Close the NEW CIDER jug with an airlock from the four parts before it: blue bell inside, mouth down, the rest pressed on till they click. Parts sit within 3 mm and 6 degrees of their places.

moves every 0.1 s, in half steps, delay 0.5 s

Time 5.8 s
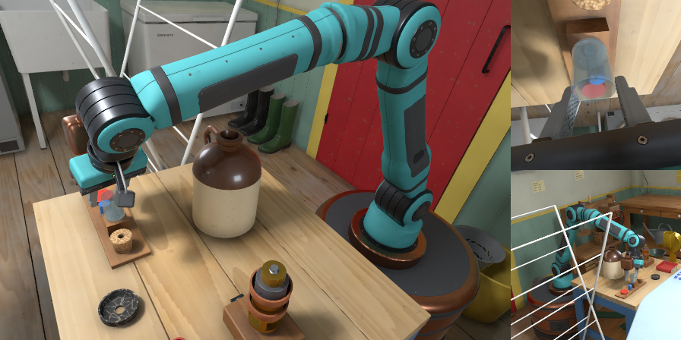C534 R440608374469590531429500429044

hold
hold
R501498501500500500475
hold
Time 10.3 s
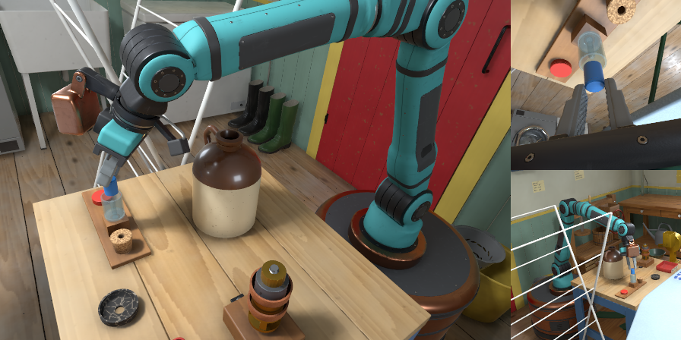C534 R445591367456590502492498400022

hold
hold
R502498500500500500533
hold
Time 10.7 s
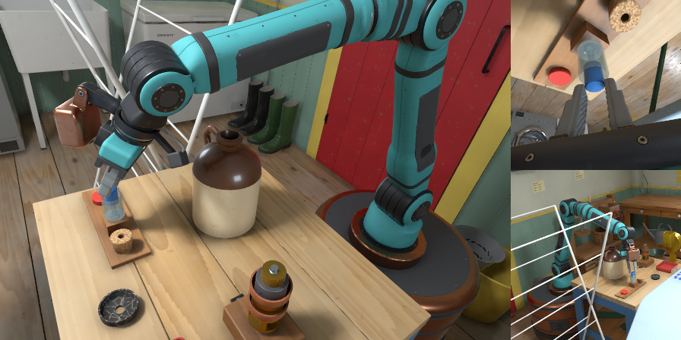C534 R445597367456590502492498400022

hold
hold
hold
hold
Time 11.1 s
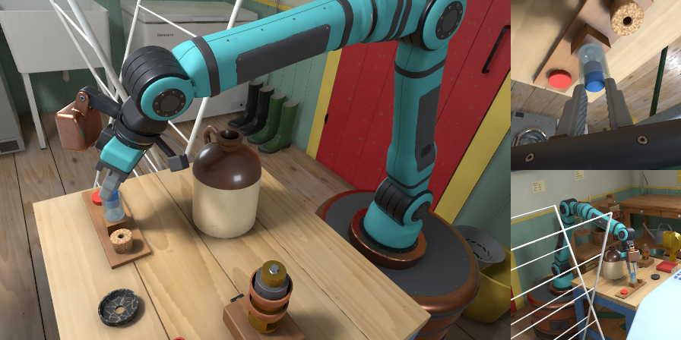C534 R445598367456590502492498400022

R500486504500498502500
R497478510500496502500
R488476531500488504500
R477484552499480508500
R470494572499470512500
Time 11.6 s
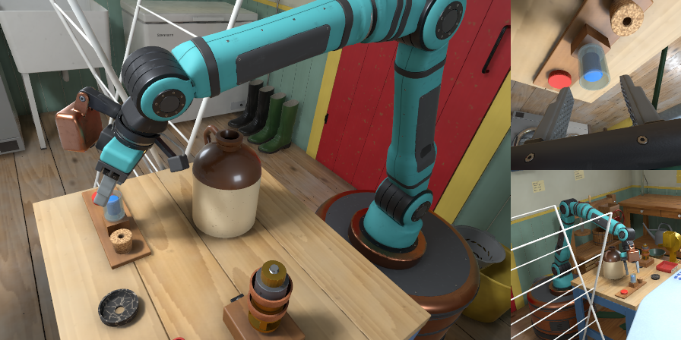C534 R445598367456590502492498400055

R465500578498466514500
R469520573499464514500
R474542560499464514500
R482564540500466512500
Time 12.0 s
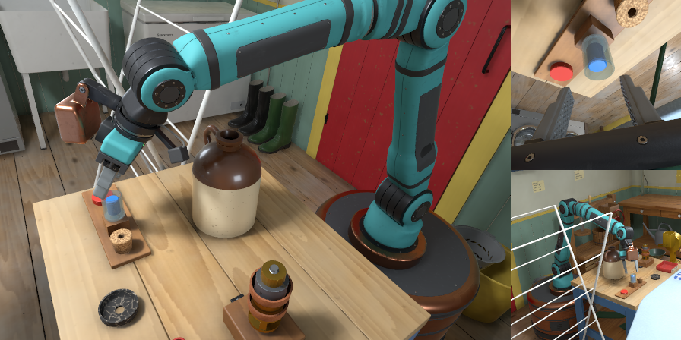C534 R443595370455589500497498400055

R489570522499470512500
R498558508500480508500
R501540503
R503518499499496502500
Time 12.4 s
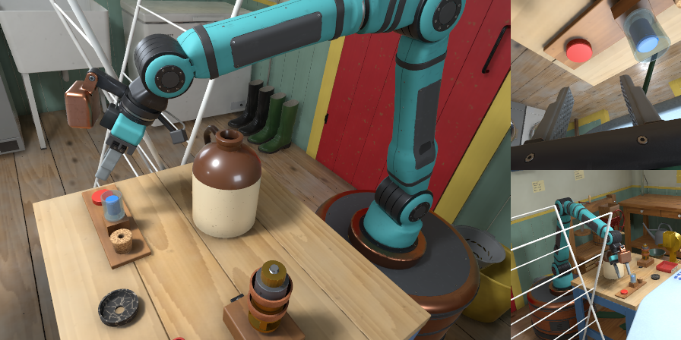C534 R437597383449585489518498402055

hold
hold
hold
R502496501
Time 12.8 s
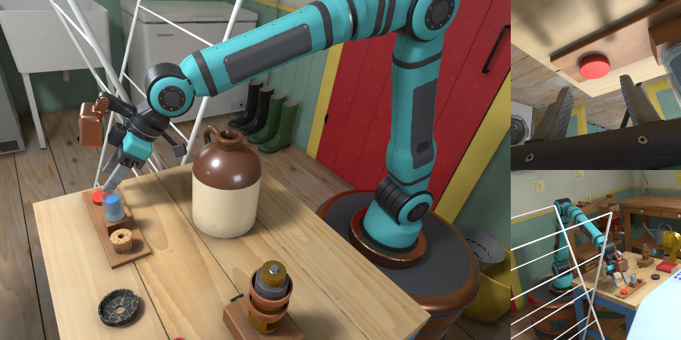C534 R435609387446582480535500406055

hold
hold
R503496499
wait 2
R499504497
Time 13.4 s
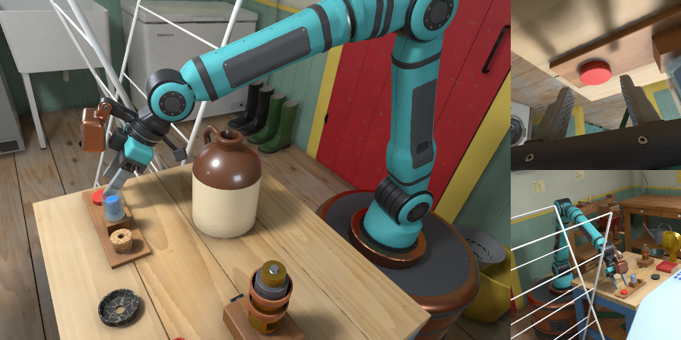C534 R435611387446582479536500407055

R493512495
R486522492
R482528491503500499500
R482526491
R486520492
R493508495
hold
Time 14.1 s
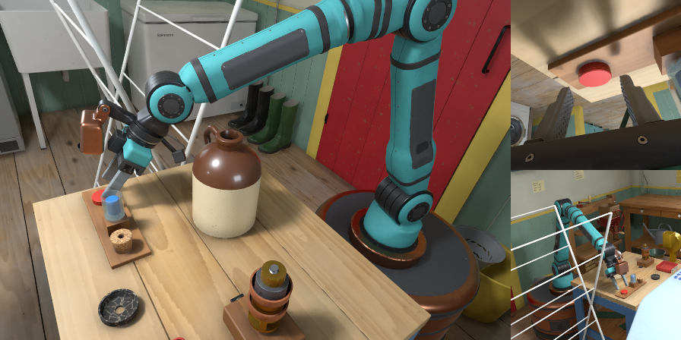C534 R434613387446582479536500407055

hold
hold
R502496501500500500460
R502496501500500500460
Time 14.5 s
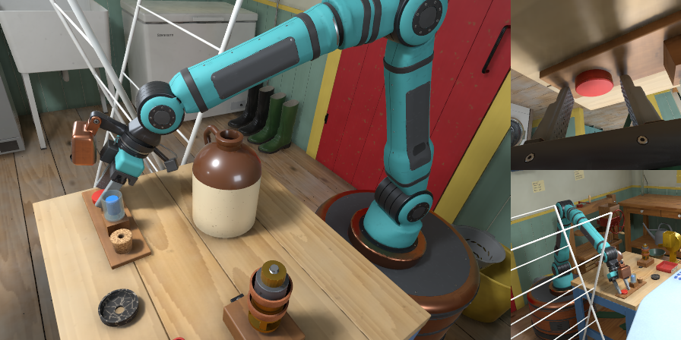C534 R431617385447582480536500407055

R502496501499500502460
R503498499499500502490
R503490499500502500490
R503476499500502500490
R504450500500508500500
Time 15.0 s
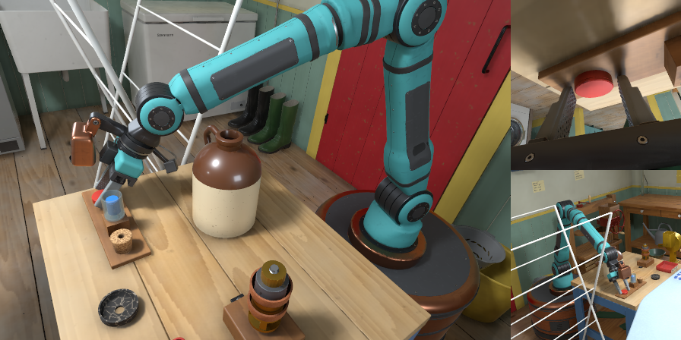C534 R431618385447582480536500407041

R510422497500516500500
R517398489500526500500
R525382481500532500500
R540388470499536502500
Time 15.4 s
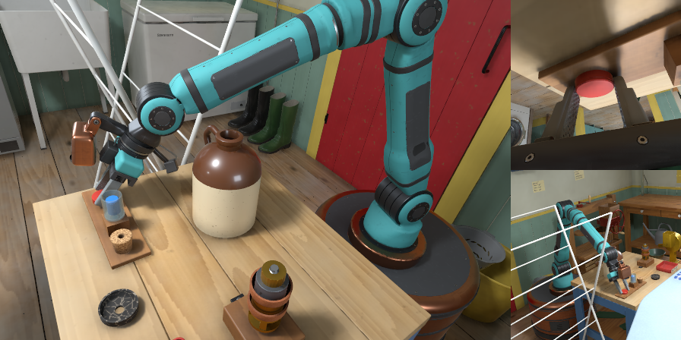C534 R431617385446582480535500406041

R558404454500538502500
R573446441502536500500
R577494436502534500500
R566528445500526500500
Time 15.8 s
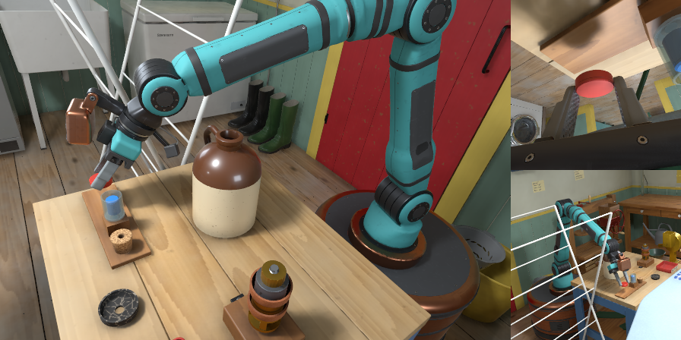C534 R432603384445582486525500403041

R548538462500516500500
R527526481
R511512491
hold
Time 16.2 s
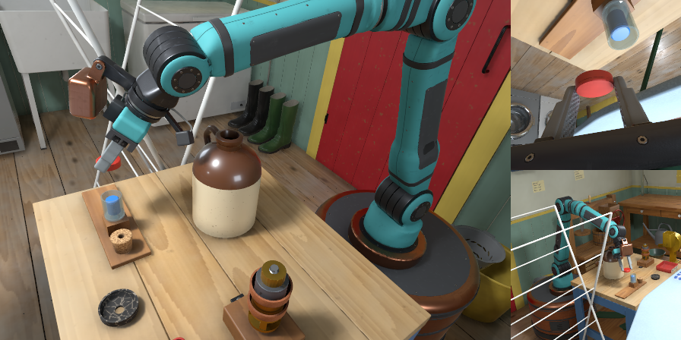C534 R443589376442582499502500400041

hold
R502498502
hold
hold
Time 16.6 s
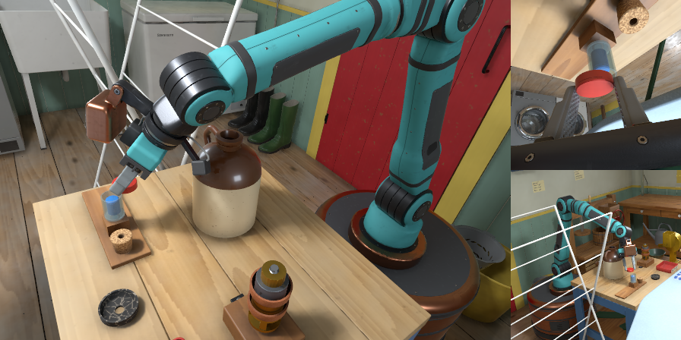C534 R450594369442582505492500400041

hold
R502498502
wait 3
R492500499
R482502495498500500500
R469504492498500498500
R467506491
R475508494
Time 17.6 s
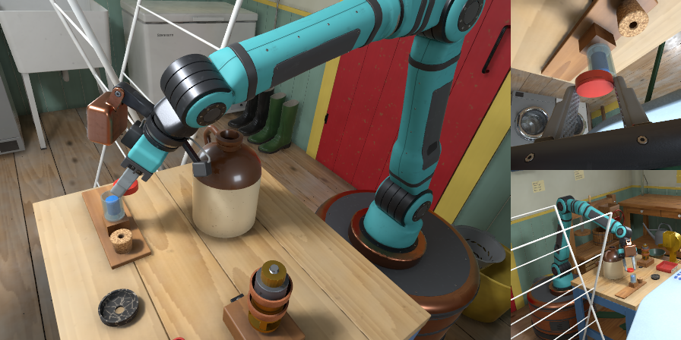C534 R451595369443582505492500400041

R488516497
R498514500
R500514500
R500516500
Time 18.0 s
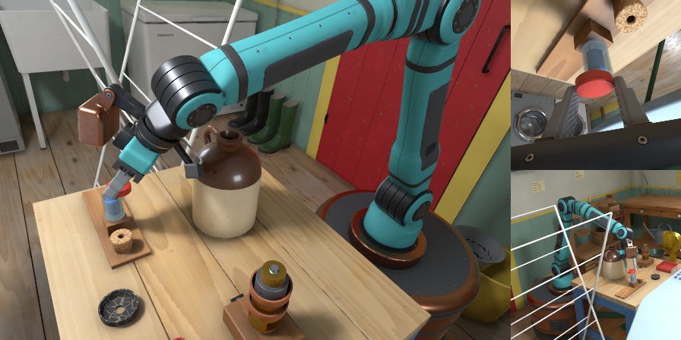C534 R447596368443582504492500400041

R498522500
R498524502
R500514500
R500514500
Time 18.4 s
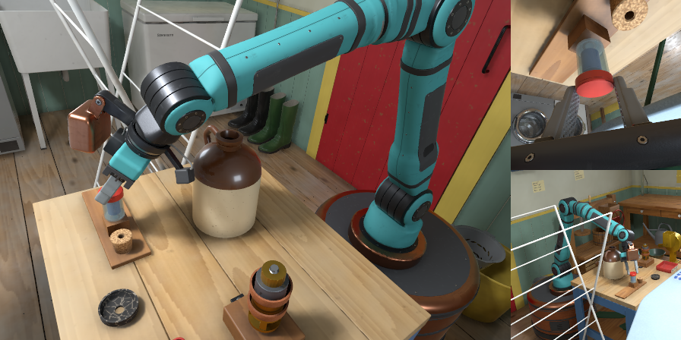C534 R444598367443582504492499400041

hold
hold
hold
R500504502
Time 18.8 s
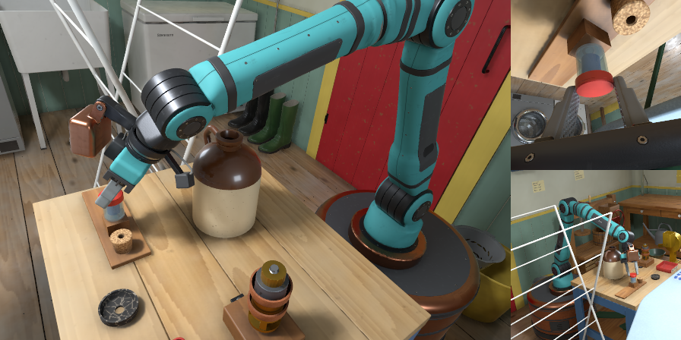C534 R444600367443582504492499400041

R502492502
R502472502
R504450502
R514440497
